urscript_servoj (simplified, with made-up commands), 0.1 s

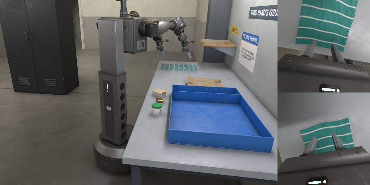R joints 97 10 -127 50 -73 3 16, 707 -322 938, 20 -39 -90, -90 -45 0, 50. L joints 104 -6 -127 78 -34 12 -62, 591 -84 939, 17 -33 -93, -90 -44 0, 50. Torso joints 752. Base. Camera -1432 -1216 1359, 76 55 -34, 58 -81 0
right: servoj([1.6936, 0.1753, -2.2223, 0.8740, -1.2665, 0.0500, 0.2711])
right: rq_move(139)
left: servoj([1.8200, -0.1070, -2.2105, 1.3559, -0.5987, 0.2088, -1.0782])
left: rq_move(139)
set_torso([0.752])
set_base([0.000, 0.000, 0.0000])

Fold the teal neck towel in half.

right: servoj([1.6332, 0.1555, -2.2480, 0.7805, -1.2201, 0.0624, 0.2310])
left: servoj([1.7531, -0.1321, -2.2156, 1.2888, -0.5992, 0.1946, -1.1142])
set_torso([0.750])
set_base([0.000, 0.000, -0.0002])
